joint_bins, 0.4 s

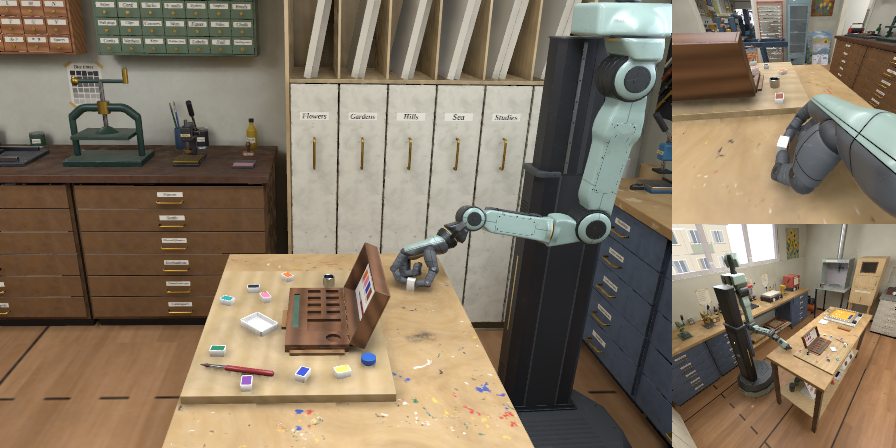R joints 93 -2 101 16 -50 29, 143 -549 9, 52 -27 -81, -42 -91 4, 7, tips 22 37 128, 24 73 130, 8 53 77, -14 50 70. Torso joints 714. Base. Camera 1506 -884 713, -93 9 -35, 9 100 1

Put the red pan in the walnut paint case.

129 139 138 119 98 120 0 128 128 128 128 128 128 128 129 127 128 129 127 128 128 128 128
